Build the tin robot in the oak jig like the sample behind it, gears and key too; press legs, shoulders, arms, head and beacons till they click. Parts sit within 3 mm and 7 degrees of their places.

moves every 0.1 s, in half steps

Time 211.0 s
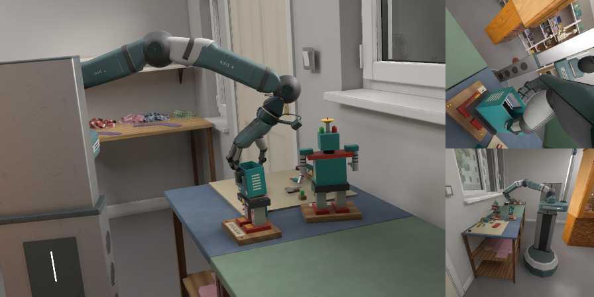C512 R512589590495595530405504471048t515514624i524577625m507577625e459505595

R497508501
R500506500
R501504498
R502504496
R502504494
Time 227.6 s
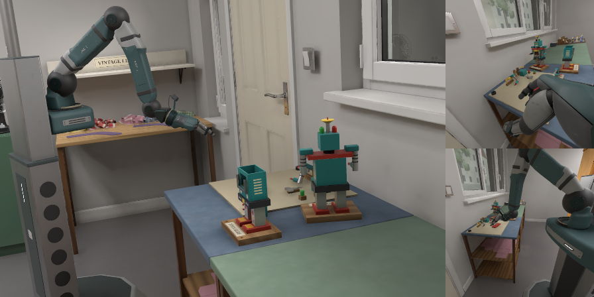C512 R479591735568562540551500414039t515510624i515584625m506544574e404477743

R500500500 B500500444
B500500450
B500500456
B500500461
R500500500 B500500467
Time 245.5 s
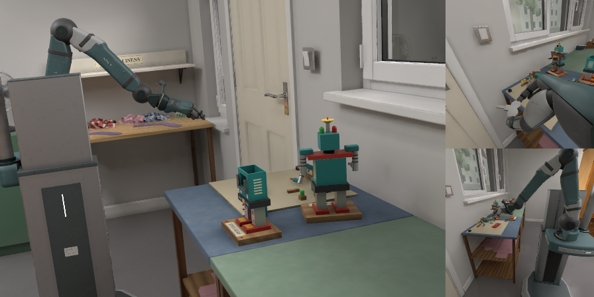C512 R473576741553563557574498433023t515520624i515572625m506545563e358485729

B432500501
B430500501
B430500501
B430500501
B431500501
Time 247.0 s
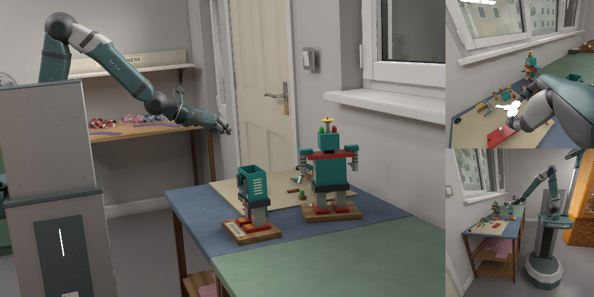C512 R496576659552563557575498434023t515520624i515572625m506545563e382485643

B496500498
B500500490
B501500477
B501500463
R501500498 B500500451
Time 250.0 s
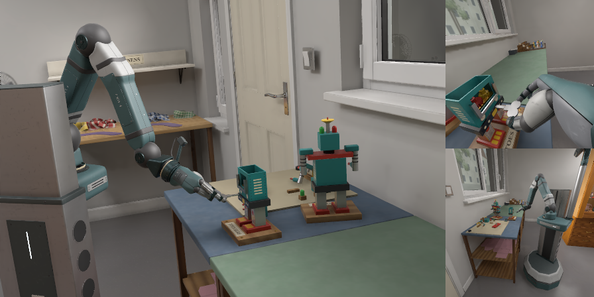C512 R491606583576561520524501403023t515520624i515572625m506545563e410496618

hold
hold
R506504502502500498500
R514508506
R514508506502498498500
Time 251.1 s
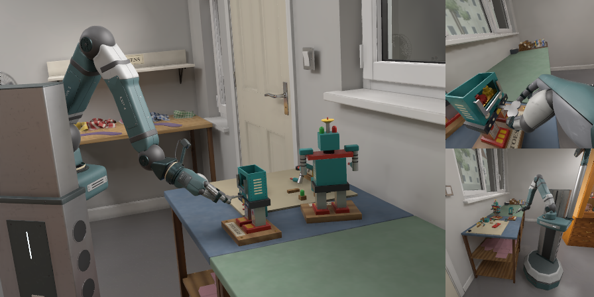C512 R494608585577560521525502403023t515520624i515572625m506545563e413497617

R500510500
hold
hold
hold
R498486500
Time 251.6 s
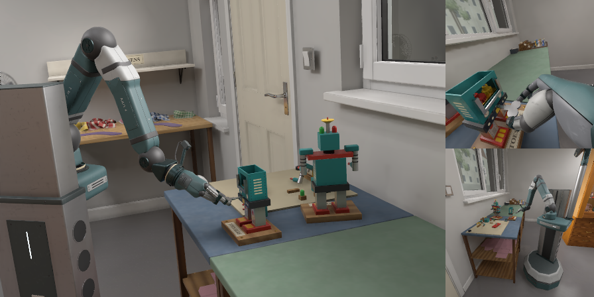C512 R494609585577560521525502403023t515520624i515572625m506545563e414498617

R498474500500502498500
R498480500
R502494500500500500500
R504500500
R506500502
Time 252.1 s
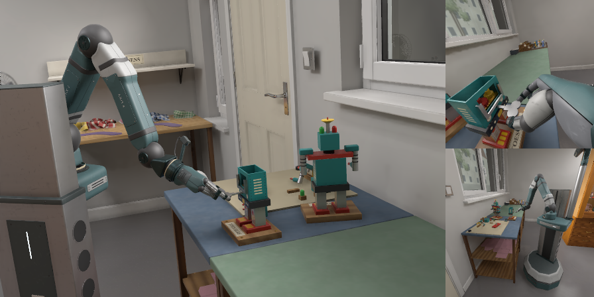C512 R494606585577560521525502403023t515520624i515572625m506545563e412496618

R506500502502500500500
R506500502
R504500502
hold
hold
R502500500
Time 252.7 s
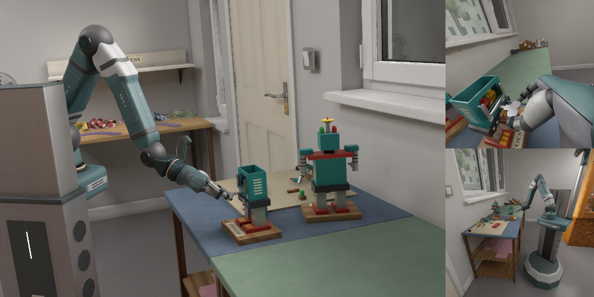C512 R495606585577559522525503403023t515520624i515572625m506545563e412497618

hold
R504502502
R506500502500500498500
R508500502
R508500502500498500500
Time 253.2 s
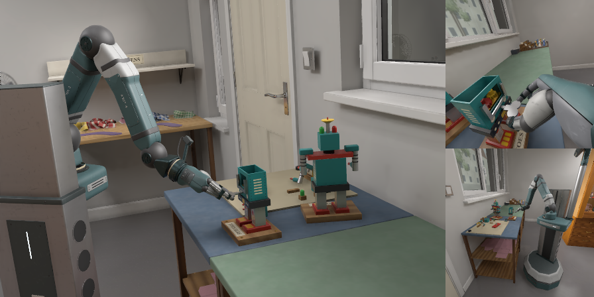C512 R496606585578559522525503403023t515520624i515572625m506545563e413497618

R506500502
hold
hold
hold
R504500500
R508500502502500500500
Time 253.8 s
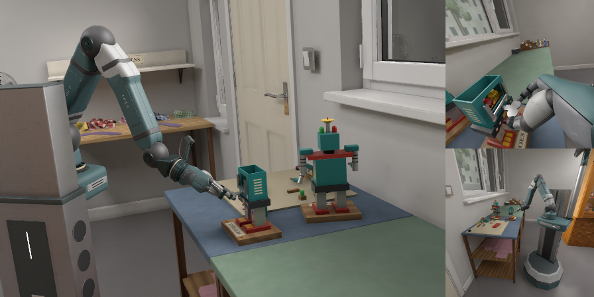C512 R497606585578559523526503403023t515520624i515572625m506545563e413497618

R512500504
R514500504
R512500504500498498500
R508500502
hold
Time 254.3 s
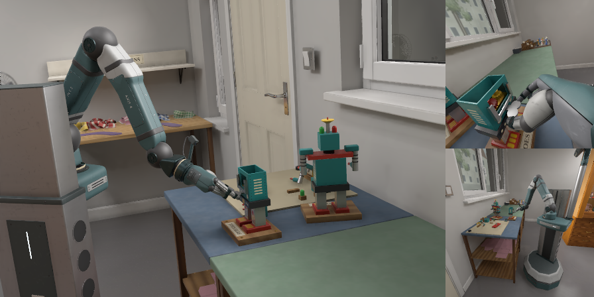C512 R500606586578558524527504404023t515520624i515572625m506545563e415498618

hold
hold
Rt501506499i501494499
Rt500499500i500499500
Rt500498500i500502500
Rt500496500i500504500
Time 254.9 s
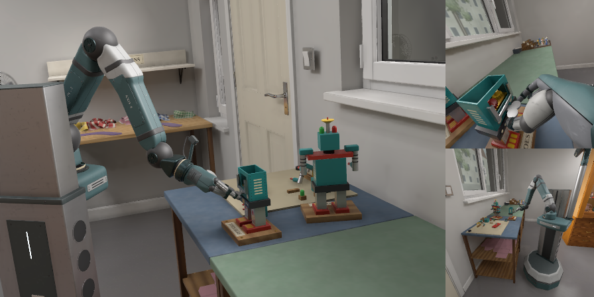C512 R500606586578558524527504404027t515518624i515573625m506545563e415498618

Rt500495500i500507500m500499503
Rt500496500m500500506
Rt500498500m500500506
Ri500501500m500500506
R492496498500502502500t501501500m500499505
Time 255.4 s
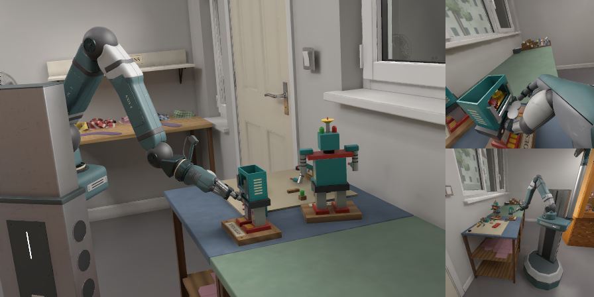C512 R500606586578558524527504404033t514514624i515579625m506544571e415498618

R476488494m500499504
R468482490498504502500m500500503
R468482490
R478488494498502500500
R490496498498500500500
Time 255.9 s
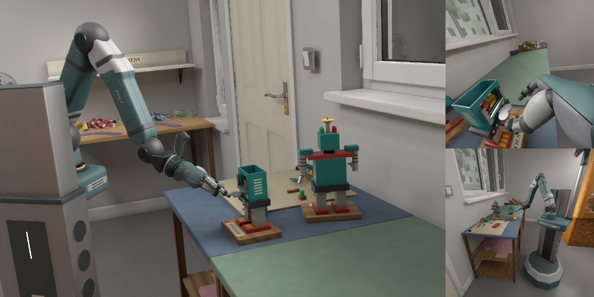C512 R493602584578559521524503403032t515514624i515579625m506544574e409494619

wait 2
Rt500499500i500501500
Rt500494501i502508501m499500511
Rt500484501i505516501m499511533
Rt500478499i506519500m499541547
Rt500480498i506518498m501556538
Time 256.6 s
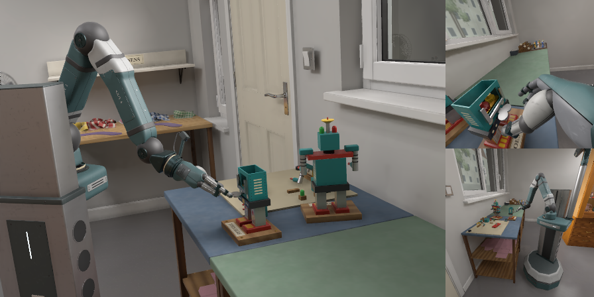C512 R493602584578560521524502403059t515500625i519595627m505554608e409494619

Ri505511498m501546519
Rm501529503
hold
hold
hold
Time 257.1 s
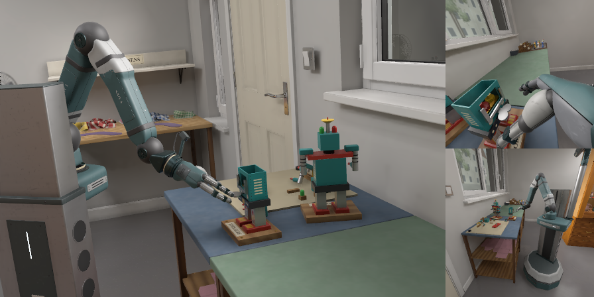C512 R493602584578560521524502403096t515488623i524605624m506606626e409494619

R506476506500498498500t500511501i500488501m500489499
R514452516500496496500
R524440530500494490500t500514501i500488500m500489500
R537438542500492486500t500512500i500490499m500488500
R543440547502490484500t500512500i500489500m500488500
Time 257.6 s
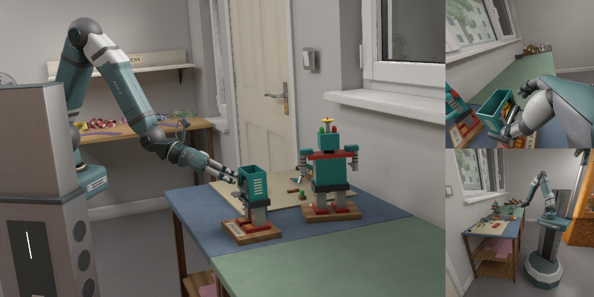C512 R499590590580554524529500404073t515503625i524590625m506592625e403490625

R543442549502490484500t500512500i500488500m500488500
R541446549502490484500t500512500i500487500m500488500
R539450546502490486500t500506500i500498500m501493500
R530462536502492488500t501513498i499494499m500494498
R522474526502496492500t500502500i500497500m500496500
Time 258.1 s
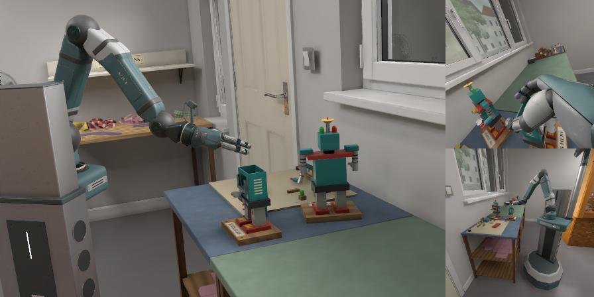C512 R509576602585543531536497407043t515518624i524577625m506576625e401489630

R512486514502498496500t500502500
Rt501518496i499491498m500490498
R500500502t499500500i500499500m501500500
Rt500497501m500501501
Rt499490502
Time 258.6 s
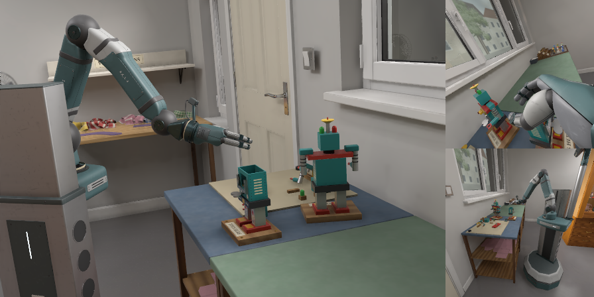C512 R510574604585541533537498407031t515525624i524571625m507572625e401488630

hold
R500500502 B500500502
B500500511
B500500525
B500500539
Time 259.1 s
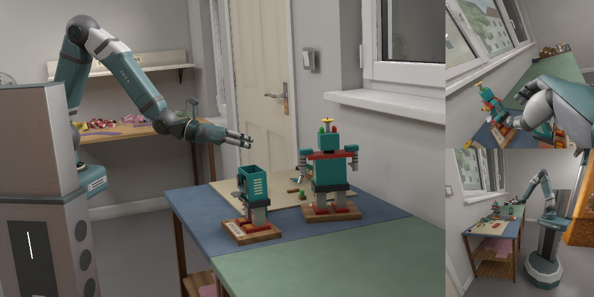C512 R511575609584541536540498409037t515521624i524572625m506573626e401488632

R500500502500500500500 B500500550
B500500559
R500500502 B500500566
B500500571
B500500575
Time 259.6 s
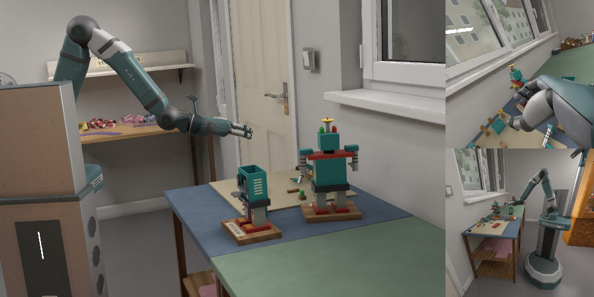C512 R511575643573541554560498420037t515521624i524572625m506573626e399488640

B500500575
B500500574
B500500569
B500500563
B500500555
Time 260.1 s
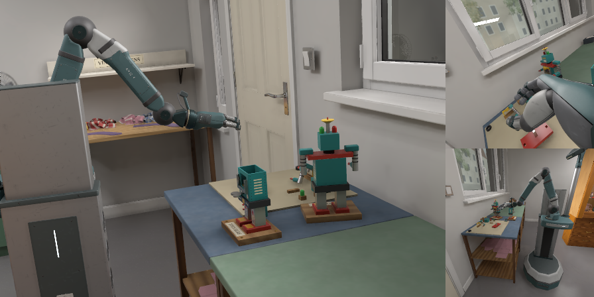C512 R502575681556541572579498439037t515521624i524572625m506573626e394488648

B500500545
R500498500 B500500532
B500500519
R501500498 B501500508
B508500501
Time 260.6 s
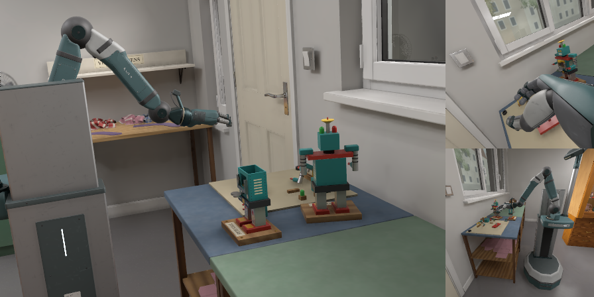C512 R495574696548541577585498448037t515521624i524572625m506573626e391488651

B520500499
B533500500
B544500500
B553500500
B559500501
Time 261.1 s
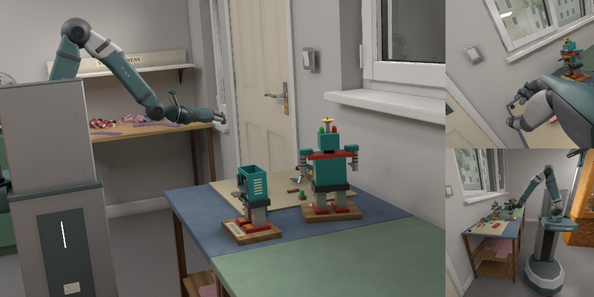C512 R489574714548541577585498448037t515521624i524572625m506573626e385488669

B562500501
B562500501
B558500501
B551500501
B542500501
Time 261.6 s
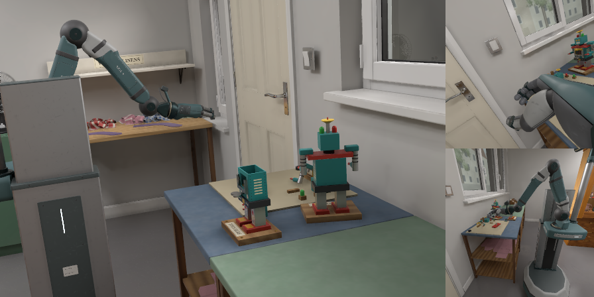C512 R479575745548541577585498448037t515521624i524572625m506573626e375488700

B531500500
B518500500
B506500498
B499500488
B499500471
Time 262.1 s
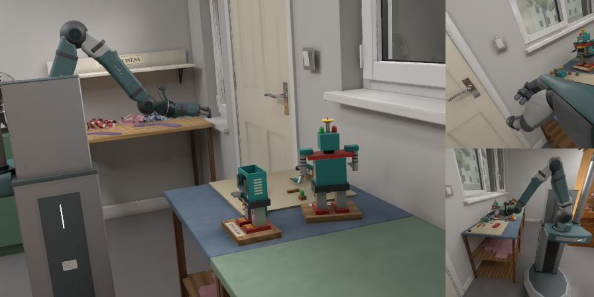C512 R477574751549541577585498447037t515521624i524572625m506573626e373488708

R500500500 B500500454
R500500500 B500500443
B500500435
B500500431
R500500500 B500500432
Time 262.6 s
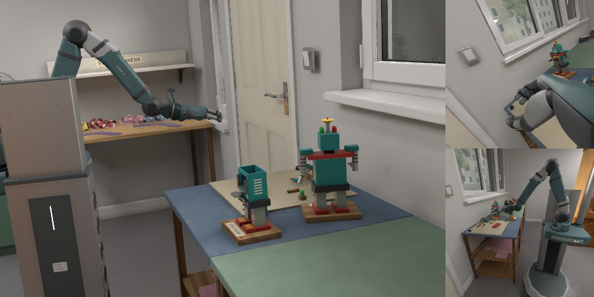C512 R489574722564541564571498430037t515521624i524572625m506573626e377488701

B500500439
B500500448
B500500462
R499500502 B500500478
hold
